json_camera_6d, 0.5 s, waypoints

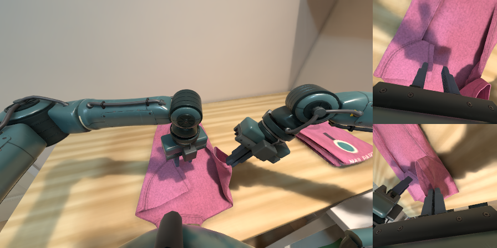R 124 101 366, -48 66 58, 85 51 12, 3. L -10 113 419, -5 68 73, 93 -24 29, 32. Base. Camera 1200, 0 -78 -63
{"right": {"position": [0.124, 0.101, 0.366], "rotation": [0.214, -0.548, 0.809, 0.850, 0.513, 0.122], "gripper": 0.003}, "left": {"position": [-0.010, 0.113, 0.419], "rotation": [-0.377, -0.686, 0.622, 0.925, -0.244, 0.291], "gripper": 0.032}, "base": [0.000, 0.000, 0.000]}

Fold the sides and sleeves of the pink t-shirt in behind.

{"right": {"position": [0.125, 0.101, 0.366], "rotation": [0.215, -0.547, 0.809, 0.850, 0.513, 0.121], "gripper": 0.005}, "left": {"position": [-0.007, 0.150, 0.416], "rotation": [-0.434, -0.627, 0.648, 0.900, -0.275, 0.337], "gripper": 0.032}, "base": [0.000, 0.000, 0.000]}
